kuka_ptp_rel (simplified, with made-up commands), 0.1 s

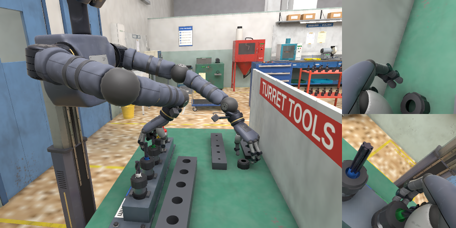R joints 81 21 -105 98 111 -92 -120, 356 -83 119, 0 0 -100, -97 -26 0, 43, tips 15 16 124, 24 73 126, 7 75 126, -10 41 61, -21 40 55. L joints 73 14 -102 46 93 -30 -11, 704 64 50, 4 3 -100, -75 66 -1, 66, tips 15 -6 124, 23 -87 126, 6 -87 126, -10 -40 64, -22 -39 59. Torso joints 810. Base. Camera 646 -811 494, -27 92 -29, 96 27 -4

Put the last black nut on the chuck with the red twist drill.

R: PTP_REL {A1 -0.76, A2 3.42, A3 0.98, A4 1.49, A5 0.66, A6 4.83, A7 7.23}
R: GRIP(28.1)
R: SET_index({index_x -0.3, index_y 0.7, index_z 0.9})
R: SET_middle({middle_x -0.5, middle_y 1.1, middle_z -0.2})
L: PTP_REL {A1 0.00, A2 -0.22, A3 0.06, A4 -0.36, A5 0.16, A6 -0.24, A7 -0.03}
L: GRIP(66.2)
L: SET_ring({ring_x 0.0, ring_y 0.1, ring_z 1.0})
